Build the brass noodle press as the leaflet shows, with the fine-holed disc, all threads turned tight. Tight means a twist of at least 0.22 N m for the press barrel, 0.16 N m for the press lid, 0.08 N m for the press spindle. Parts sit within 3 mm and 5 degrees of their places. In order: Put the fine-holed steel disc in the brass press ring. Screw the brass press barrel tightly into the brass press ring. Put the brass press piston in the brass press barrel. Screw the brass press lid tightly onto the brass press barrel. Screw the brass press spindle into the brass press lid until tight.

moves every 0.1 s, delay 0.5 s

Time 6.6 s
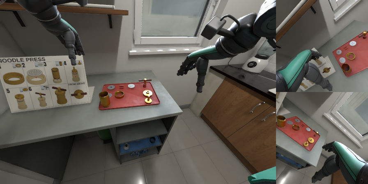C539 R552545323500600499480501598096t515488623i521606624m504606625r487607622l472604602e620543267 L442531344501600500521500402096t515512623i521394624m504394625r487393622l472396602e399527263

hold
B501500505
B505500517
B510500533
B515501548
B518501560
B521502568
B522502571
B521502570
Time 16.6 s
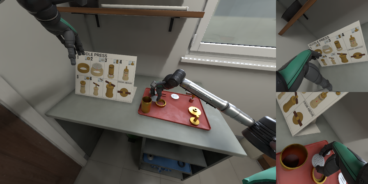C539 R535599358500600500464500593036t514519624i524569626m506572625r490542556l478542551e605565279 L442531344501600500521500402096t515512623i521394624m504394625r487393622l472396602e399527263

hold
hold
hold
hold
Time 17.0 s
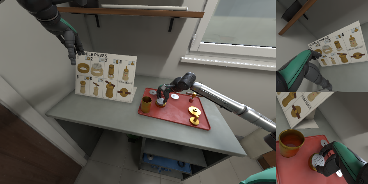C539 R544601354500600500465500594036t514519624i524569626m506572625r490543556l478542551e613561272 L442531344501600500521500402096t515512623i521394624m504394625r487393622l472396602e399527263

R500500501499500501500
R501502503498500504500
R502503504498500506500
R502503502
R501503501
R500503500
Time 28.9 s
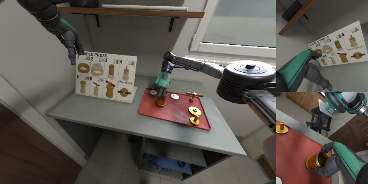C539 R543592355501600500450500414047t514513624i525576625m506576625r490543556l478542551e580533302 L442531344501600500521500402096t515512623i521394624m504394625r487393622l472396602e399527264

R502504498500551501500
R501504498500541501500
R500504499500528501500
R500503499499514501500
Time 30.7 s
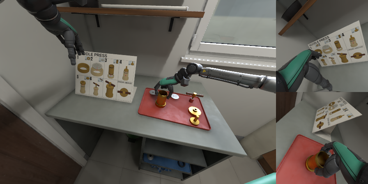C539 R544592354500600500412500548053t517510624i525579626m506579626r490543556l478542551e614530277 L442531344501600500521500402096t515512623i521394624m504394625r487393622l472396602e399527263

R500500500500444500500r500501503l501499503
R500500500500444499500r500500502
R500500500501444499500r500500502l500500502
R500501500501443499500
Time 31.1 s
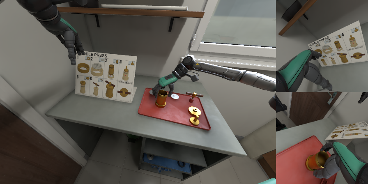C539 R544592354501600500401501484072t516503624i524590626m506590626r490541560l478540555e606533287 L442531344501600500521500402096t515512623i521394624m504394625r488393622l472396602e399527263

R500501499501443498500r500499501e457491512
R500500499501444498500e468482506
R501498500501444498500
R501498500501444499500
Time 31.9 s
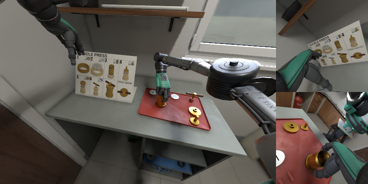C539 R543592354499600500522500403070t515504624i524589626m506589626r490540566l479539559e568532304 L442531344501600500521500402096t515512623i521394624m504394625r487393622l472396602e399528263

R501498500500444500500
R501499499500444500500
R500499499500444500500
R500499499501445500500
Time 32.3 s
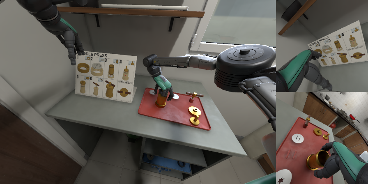C539 R544592354500600500587499450070t515504624i524589626m506589626r490540566l479539559e569523303 L442531344501600500521500402096t515512623i521394624m504394625r487393622l472396602e399527263

R500499500501445500500
R500499500500444500500e548514473
R500499500500444500500
R501499500501445500500
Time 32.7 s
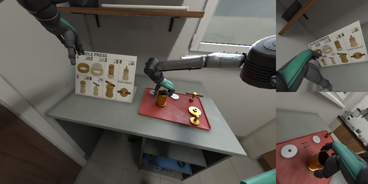C539 R544591355500600500595500530070t515504624i524589626m506589626r490540566l479539559e581516299 L442531344501600500521500402096t515512623i521394624m504394625r487393622l472396602e399527263

R501499500501446501500e535519470
R501499500500455501500
R502499501500467501500
R501500501500482500500
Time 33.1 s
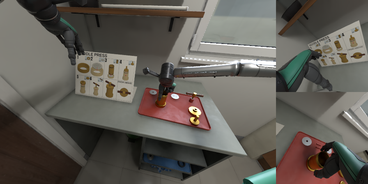C539 R543591354501600499543501590070t515504624i524589626m506589626r490540566l479539559e599517289 L442531344501600500521500402096t515512623i521394624m504394625r487393622l472396602e399527263

R501500501501493500500
hold
hold
hold
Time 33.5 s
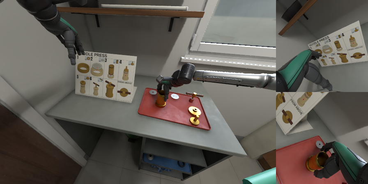C539 R543591354501600500474500597070t515504624i524589626m506589626r490540566l479539559e613524278 L442531344501600500521500402096t515512623i521394624m504394625r487393622l472396602e399527263

hold
hold
R501501499499500500500
hold
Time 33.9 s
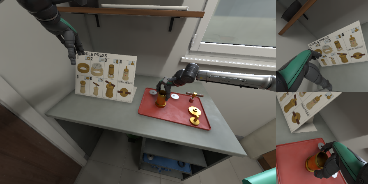C539 R544591355501600501463500593070t515504624i524589626m506589626r490540566l479539559e615525276 L442531344501600500521500402096t515512623i521394624m504394625r487393622l472396602e399527263

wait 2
R500500500500501500500t500505500i500496500m500495500
R500499499500502500500
R500499497500503501500t500505500i500496500m500495500
R501499497501504501500t500505500i500496500m500495500
R501499498501504500500t500505500i500496500m500495500
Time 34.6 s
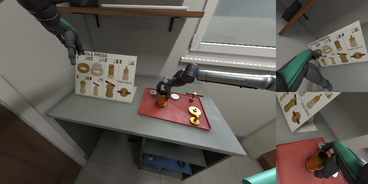C539 R544591354500600500463501593070t515504624i524589626m506589626r490540566l479539559e615526276 L442531344501600500521500402096t515512623i521394624m504394625r487393622l472396602e399527263

R500499499500503500500t500504500i500496500m500495500
R499500500499506500500t500504500i500495500m500499500
R500500500499513500500t500504500m500500499
R500500499500524500500t500499500i500500499
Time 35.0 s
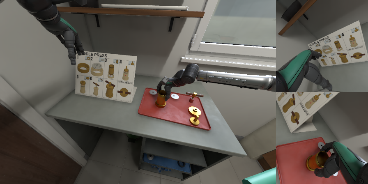C539 R544591354500600500466500594061t515509624i523585626m506584626r490540566l479539559e615526275 L442531344501600500521500402096t515512623i521394624m504394625r487393622l472396602e399527263

R500502499500538500500t501512498i499494499m500492498r500500499l500500499
R500504500499548500500t502527494i499486498m500484496r500500497l501500498
R500506500499552500500t504539488i498480496m500479494l501500497
R500507500499553500500i498481497r500500497
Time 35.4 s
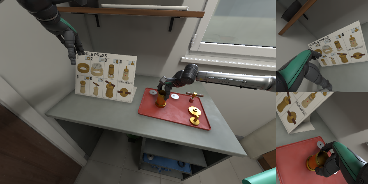C539 R544591354500600500475500597052t515513624i524581626m506581626r490540566l479539559e615526275 L442531344501600500521500402096t515512623i521394624m504394625r487393622l472396602e399527263

R500507500499553500500t504539488i498480496m499479494r500500497l501500497
R500506500498552500500r500500497
R500506499498552500500r500500497l500500498
R500506499498552500500m500478495r500501497l500500498
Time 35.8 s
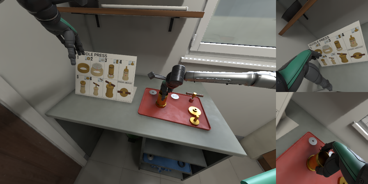C539 R544592354499600500531500595049t515516624i524579625m506580625r490540564l479539558e609524283 L442531344501600500521500402096t515512623i521394624m504394625r487393622l472396602e399527263

R499507499497553500500
R499507499497553501500t503538488r500501498l500501498
R499506498498552501500
R499507498498552501500
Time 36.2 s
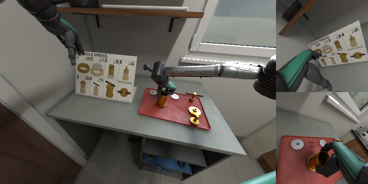C539 R544592355499600501588500548048t515517624i524579625m506580624r490540561l479539555e593523295 L442531344501600500521500402096t515512623i521394624m504394625r487393622l472396602e399527264

R498507499498552501500r500501499l500501499
R499506500499552501500
R498506500499552502500
R498506500500552502500r499501499l500501499
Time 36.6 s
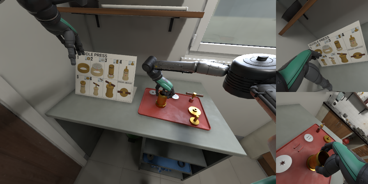C539 R544592355500600501596500473048t516517624i525579625m506580625r490541558l479540552e579527302 L442531344501600500521500402096t515512623i521394624m504394625r487393622l472396602e399527264

R498505501500552502500
R499505501499553501500
R499505502499553501500t500539487r500501500
R499505502500553501500
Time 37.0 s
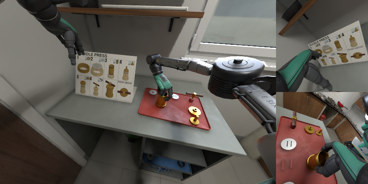C539 R545592354501600500552500414048t517516624i525579625m506579625r490541557l478541551e569530305 L442531344501600500521500402096t515512623i521394624m504394625r487393622l472396602e399527264

R499505502501553502500
R500505502501553502500
R500504503500553501500
R500504503500553501500
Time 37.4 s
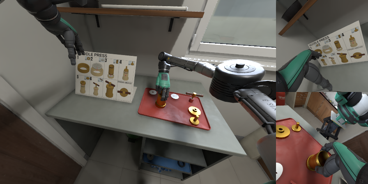C539 R544592354501600500479500402048t517516624i525579625m506579625r490542556l478542551e572533304 L442531344501600500521500402096t515512623i521394624m504394625r488393622l472396602e399527264

R500505503500553501500
R501505502500554501500
R502505502500551501500t505539488
R502505502501542501500
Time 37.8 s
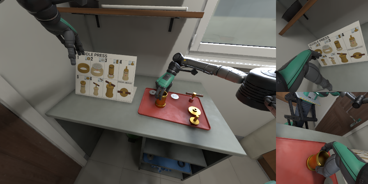C539 R544592354501600500417501444048t515517624i525579625m506580625r490543556l478542551e591534298 L442531344501600500521500402096t515512623i521394624m504394625r487393622l472396602e399527264

R502505502501531501500
R502505502500517501500
hold
R503505502500501500500
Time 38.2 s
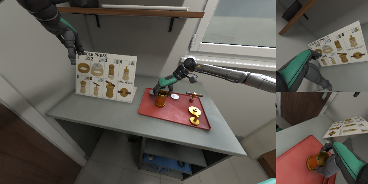C539 R544592354501600499401501517048t513517624i525578625m506580625r490543556l478542551e608533285 L442531344501600500521500402096t515512623i521394624m504394625r487393622l472396602e399527264

hold
R501501501t502528493i498486498m500484496
R502501501t500508499i499496500m500495499
R503502501t500499500i500501500m500501500
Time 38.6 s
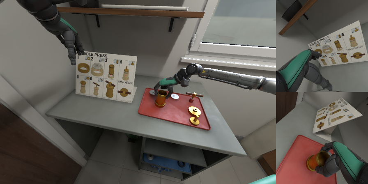C539 R543592354500600500414500551048t515516624i525578625m506580625r490543556l478542551e614532278 L442531344501600500521500402096t515512623i521394624m504394625r487393622l472396602e399527264

R503501501t500499500i500501500m500501500
R503500501501498500500t500498500i500501500m500501500
R502499501501491500500t500498500i500501500m500501500
R501499500500481500500t500493500i500505500m500505500r500499502l500499501
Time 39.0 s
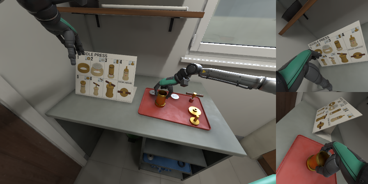C539 R543592354500600500414500551048t515516624i525579625m506580625r490543556l478542551e614531278 L442531344501600500521500402096t515512623i521394624m504394625r487393622l472396602e399527264

R500500500500466500500t500489500i499512500m500512500l500499503
R500500500500453500500t500491500m500510500r500498506l501498506
R499500500500447500500t500496500i499504500m500504500r500499504l500500504
R499500500501445500500i500497500m500497500l500500502
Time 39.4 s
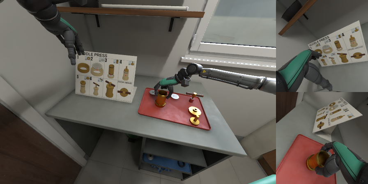C539 R544592354500600500413500549053t515514624i525582625m506583625r490543556l478542551e614532277 L442531344501600500521500402096t515512623i521394624m504394625r487393622l472396602e399527263

R499500500501444500500i500496500r500500502l500500502
R499500499501444500500
R499500499500444499500r500500502
R500500499501445499500r500500502l501500502
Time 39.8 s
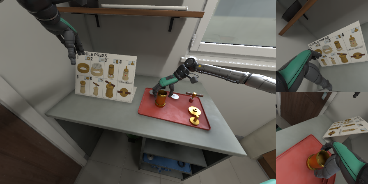C539 R544592354500600500400500497074t515504624i524593625m506593625r490541560l478540555e608533284 L442531344501600500521500402096t515512623i521394624m504394625r487393622l472396602e399527263

R500500499501445499500r500500502e455493514
R500500500501444498500
R500499500501444498500r500499501l500499501e471483505
R500499500501444498500
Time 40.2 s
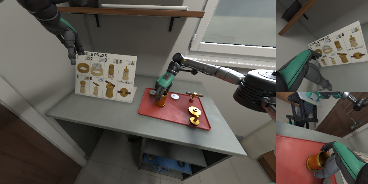C539 R544592354499600500433499426071t515504624i524589625m506590626r490541563l478540557e590535297 L442531344501600500521500402096t515512623i521394624m504394625r487393622l472396602e399527263

R501499500502444499500
R501500500502444499500
R501499500501445499500e514480494
R500499499501445499500
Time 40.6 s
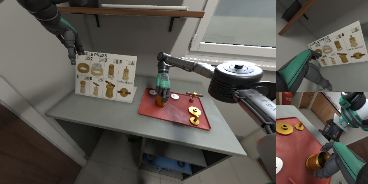C539 R544592354498600500507500400070t515504624i524589625m506590626r490541565l479540559e572534304 L442531344501600500521500402096t515512623i521394624m504394625r487393622l472396602e399527263

R500499499501445500500
R500499499501445500500
R501499500501445500500e531485486
R500499500500445499500
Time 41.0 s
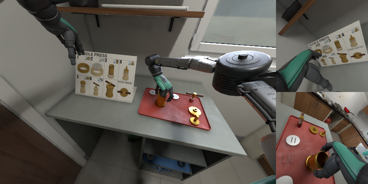C539 R544592354499600500578501437070t515504624i524589625m506590626r490540566l478539560e570527304 L442531344501600500521500402096t515512623i521394624m504394625r487393622l472396602e399527263

R500499499500445499500
R500499498501445500500
R501499499501445500500e548513471
R501499500501445500500
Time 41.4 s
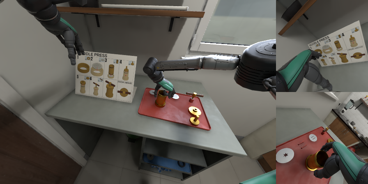C539 R544592354499600500599500513070t515504624i524589625m506590626r490540566l478539560e580519300 L442531344501600500521500402096t515512623i521394624m504394625r487393622l472396602e399527263

R501499500500445500500
R501499500500447500500e533520471
R501499500501457501500
R502500501501469501500
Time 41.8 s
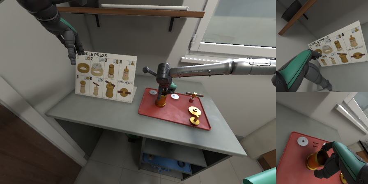C539 R544592354500600500559500581070t515504624i524589625m506590626r490540566l478539560e596516291 L442531344501600500521500402096t515512623i521394624m504394625r487393622l472396602e399527263

R501499501501483501500
hold
hold
hold
